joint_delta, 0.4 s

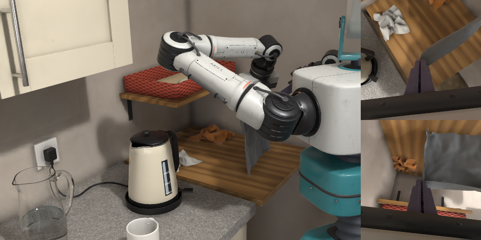R joints 42 11 -23 122 35 -100 10, 530 -42 230, 62 47 -63, -60 80 0, 2. L joints 121 35 -99 125 -89 87 98, 423 124 232, 41 7 -91, 17 -98 0, 2. Torso joints 404. Base. Camera -736 741 672, 90 -30 -33, -33 -94 -4

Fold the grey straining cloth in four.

R537482471383522520448502 L459539465503425462452502 B500500500
